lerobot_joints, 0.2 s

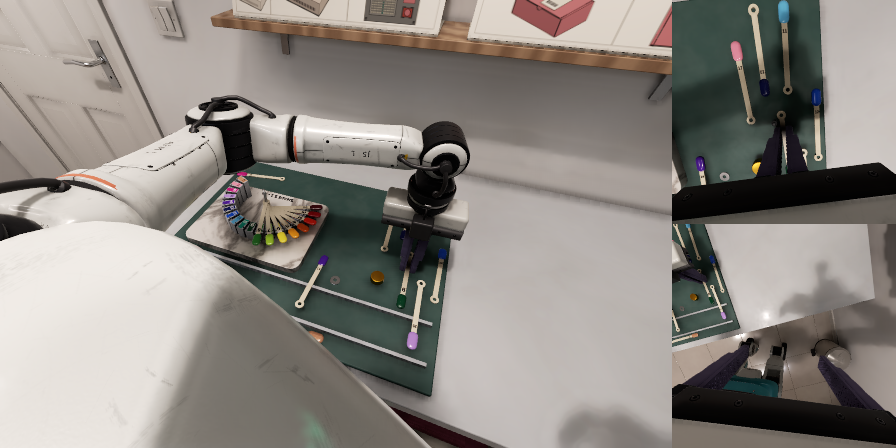R joints 117 42 -79 117 -58 105 -99, 325 -152 301, 0 0 -100, 0 -100 0, 128. L joints 73 40 -81 95 -103 90 80, 483 191 21, 0 0 -100, 43 -90 0, 8. Torso joints 392. Base. Camera 128 55 502, 50 48 -72, 69 -73 0
{"right_j1.pos": 116.8, "right_j2.pos": 41.7, "right_j3.pos": -78.9, "right_j4.pos": 116.7, "right_j5.pos": -58.0, "right_j6.pos": 105.3, "right_j7.pos": -98.5, "right_grip.pos": 100, "left_j1.pos": 73.2, "left_j2.pos": 39.6, "left_j3.pos": -80.7, "left_j4.pos": 94.8, "left_j5.pos": -103.0, "left_j6.pos": 89.5, "left_j7.pos": 79.8, "left_grip.pos": 6, "t1.pos": 391.8, "forward.pos": 0.0, "left.pos": 0.0, "turn_left.pos": 0.0}

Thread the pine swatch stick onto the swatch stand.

{"right_j1.pos": 116.8, "right_j2.pos": 41.7, "right_j3.pos": -78.9, "right_j4.pos": 116.7, "right_j5.pos": -58.0, "right_j6.pos": 105.4, "right_j7.pos": -98.5, "right_grip.pos": 100, "left_j1.pos": 73.3, "left_j2.pos": 39.6, "left_j3.pos": -80.6, "left_j4.pos": 94.9, "left_j5.pos": -102.9, "left_j6.pos": 89.7, "left_j7.pos": 79.8, "left_grip.pos": 0, "t1.pos": 391.7, "forward.pos": 0.0, "left.pos": 0.1, "turn_left.pos": 0.0}
